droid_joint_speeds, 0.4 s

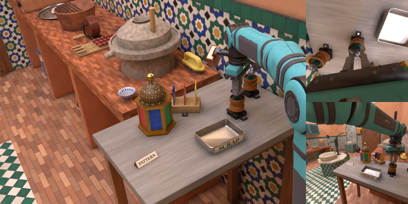R joints 35 4 98 0 77 -47, 585 -369 112, 1 0 -100, -21 98 0, 19. Camera -129 570 843, 67 -50 -54, -65 -75 -11

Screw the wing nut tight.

[-0.01, 0.01, -0.01, -0.02, 0.01, 0.01, 0.49]
